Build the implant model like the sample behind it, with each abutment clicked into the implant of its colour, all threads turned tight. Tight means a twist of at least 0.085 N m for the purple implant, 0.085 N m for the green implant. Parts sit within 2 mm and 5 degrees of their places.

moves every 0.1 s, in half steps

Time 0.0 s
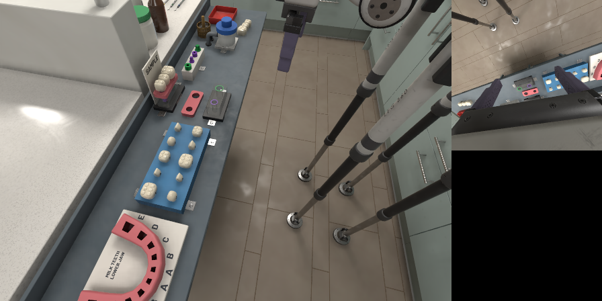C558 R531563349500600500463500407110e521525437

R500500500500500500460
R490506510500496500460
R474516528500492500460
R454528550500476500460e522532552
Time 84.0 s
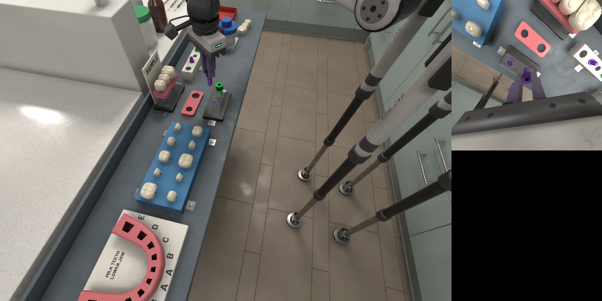C558 R487605382500600501435500576018e533552460

R519522439500450500500
R512522464499478498500
R505512484
hold
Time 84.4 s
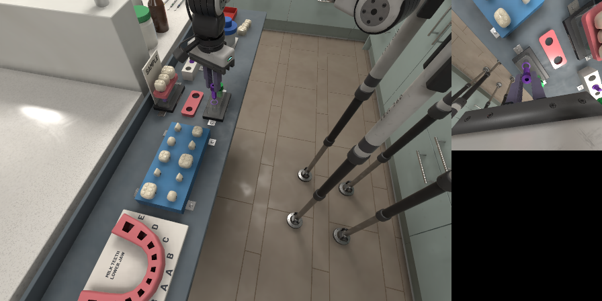C558 R490608374500600500419500559018e528554455

hold
R499510498498498501500
R498520496498496501500
R499526498500494500500
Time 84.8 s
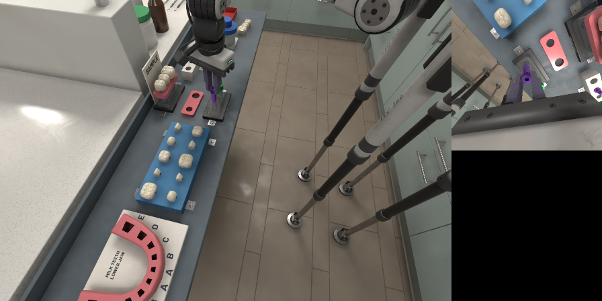C558 R489611373500600500418500557018e528555455

R499526498500494500500
R499526498501494502500
R500526500500494500500
R500524500500494500500
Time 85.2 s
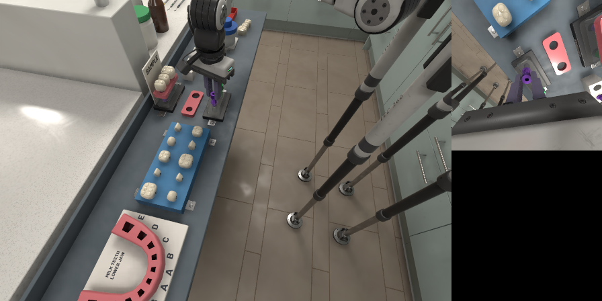C558 R489616373500600500416500554018e527558455

R498518501500496500500
R500510500
hold
hold
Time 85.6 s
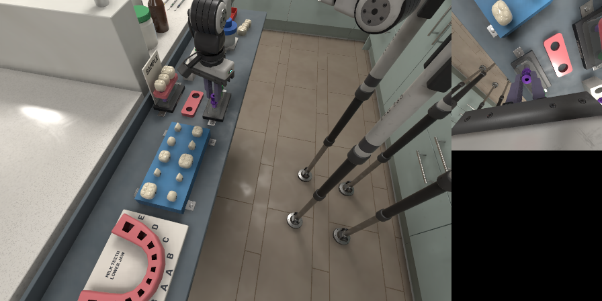C558 R489617373500600500415500552018e527560455

R498504501500546500500e499496498
R498504501500592500500
R498504501500620500500e499496498
R498504501500622500500
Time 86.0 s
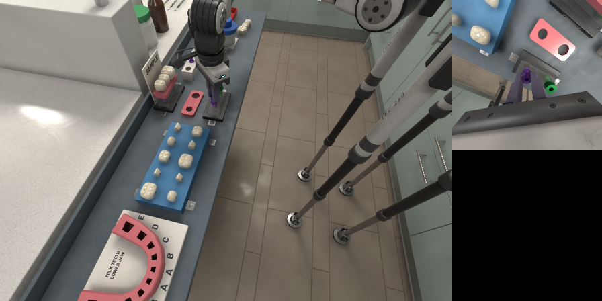C558 R489617373500600500450500586018e527559455

R500504500500624500500
R500504500500624500500
R500504500500622500500
R500504500499622498500
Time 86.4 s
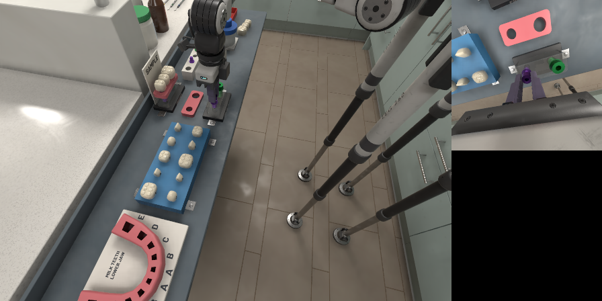C558 R489617373500600500540500592018e527560455

R500504500499622498500
R500504500500624500500
R499504498500624500500
R499504498498624501500
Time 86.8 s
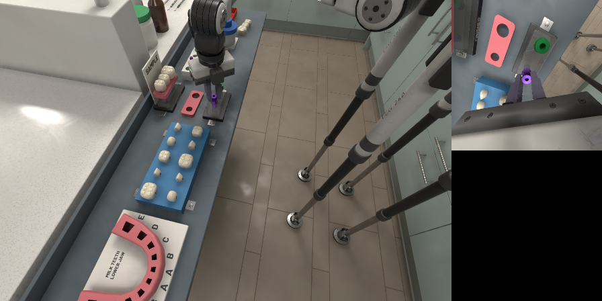C558 R489617373500600501591500541018e527563455

R499504498498622501500
R499504498497622499500
R499504498497622499500
R499504498499624498500
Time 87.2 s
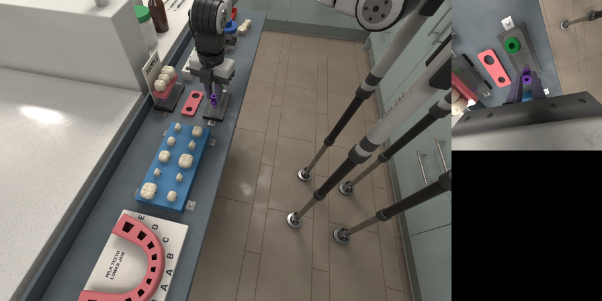C558 R490618373500600500587500451018e527566455

R499504498500624500500
R497504499500622500500
R497502499498622501500e502412504
R497502499498624501500
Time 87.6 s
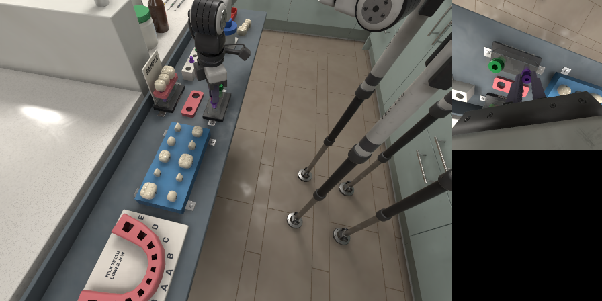C558 R490618373500600500533500406018e527563455

R497502499500624500500e501442502
R497502499500624500500
R497502499498622501500e499494498
R497502499498622501500
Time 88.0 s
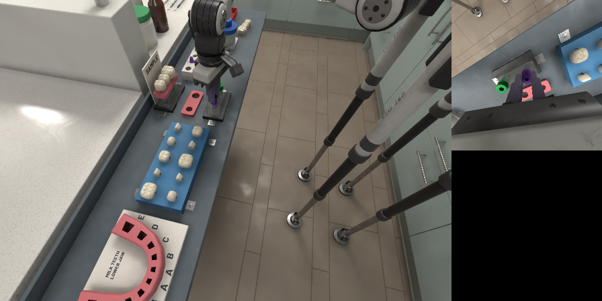C558 R490618373500600500443500418018e527556455

R497502499500622500500e500494500
R497502499500624500500
R497502499498624501500e503490501
R498502501498614501500
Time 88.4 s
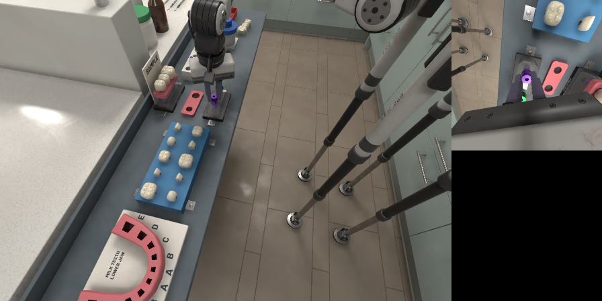C558 R489618373500600500401500488018e527555455

R498502501500576500500
hold
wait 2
R500502500500500500512
hold
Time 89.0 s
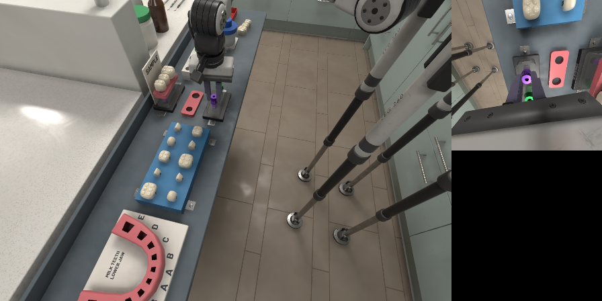C558 R489618373500600500401500511018e527555455

hold
hold
hold
R500498500
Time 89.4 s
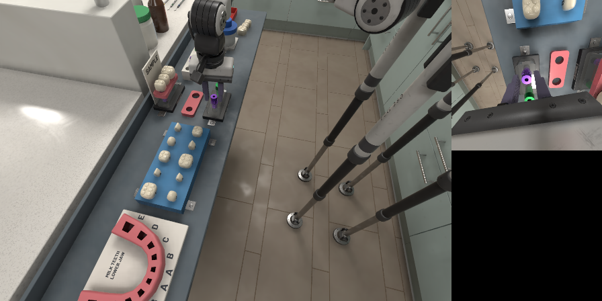C558 R489618373500600500401500511030e527555455

R500498500500476500500
R500500500500434500500e500498500
R500500500500402500500
R500500500500388500500
